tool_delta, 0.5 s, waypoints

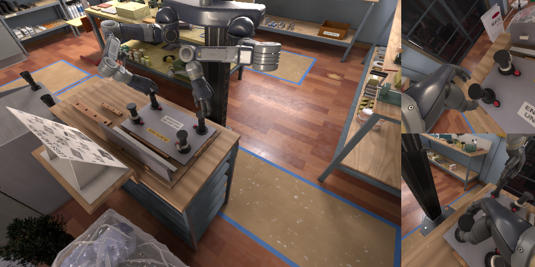R -289 603 855, 12 90 42, 97 -1 -25, 41, tips 15 18 124, 24 74 125, 6 74 125, -10 43 56, -22 42 51. L -19 575 658, 0 100 0, -48 0 88, 59, tips 15 -10 125, 24 -83 126, 6 -84 125, -10 -41 66, -21 -40 59. Base. Camera 1605, -3 75 67, 100 4 0

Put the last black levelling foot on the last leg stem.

R500500500498500503510t500494500i500505500m500506500r500500500l500500500 L500500500500500500501t500500500i500500500m500500500r500500500l500500500 B500500500
